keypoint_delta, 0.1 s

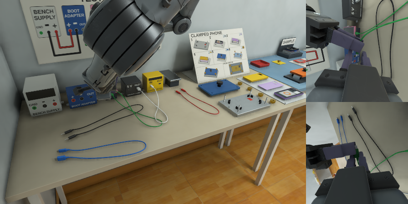R -169 408 766, -15 77 -63, -19 60 78, 15. L -198 403 748, -19 60 78, 11 80 -59, 29. Base. Camera 543, 1 52 85, 100 -1 0

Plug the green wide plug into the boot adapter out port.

R500500500497509512503491489 L500500500501504498500496503
